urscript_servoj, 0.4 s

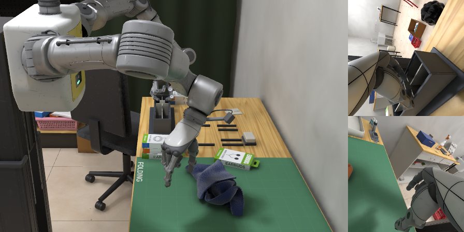R joints 96 69 -109 129 107 -92 -152, 446 -337 1014, -1 0 -100, -72 -70 1, 53, tips 11 4 134, 16 99 135, 7 47 80, -11 44 71. L joints 67 80 -118 79 -36 82 -30, 402 440 896, 2 -62 -79, 100 2 0, 12, tips 16 -31 122, 18 -71 123, 7 -47 80, -11 -44 71. Torso joints 794. Base. Camera 387 -1277 1636, 4 90 -43, 100 -3 2
servoj([1.6760, 1.1957, -1.9032, 2.2544, 1.8628, -1.6128, -2.6615]) # right
rq_move(125) # right
set_thumb([0.011, 0.004, 0.134]) # right
set_index([0.016, 0.099, 0.135]) # right
set_middle([0.007, 0.047, 0.080]) # right
set_ring([-0.011, 0.044, 0.071]) # right
servoj([1.1654, 1.4030, -2.0604, 1.3786, -0.6281, 1.4308, -0.5216]) # left
rq_move(225) # left
set_thumb([0.016, -0.031, 0.122]) # left
set_index([0.018, -0.071, 0.123]) # left
set_middle([0.007, -0.047, 0.080]) # left
set_ring([-0.011, -0.044, 0.071]) # left
set_torso([0.794])
set_base([0.000, 0.000, 0.0000])

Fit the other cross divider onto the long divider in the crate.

servoj([1.6750, 1.1949, -1.9034, 2.2514, 1.8625, -1.6129, -2.6641]) # right
set_index([0.016, 0.098, 0.135]) # right
servoj([1.2829, 1.3407, -2.0640, 1.3287, -0.7668, 1.5166, -0.4695]) # left
rq_move(200) # left
set_thumb([0.015, -0.023, 0.122]) # left
set_index([0.017, -0.078, 0.123]) # left
set_base([0.000, 0.000, -0.0003])
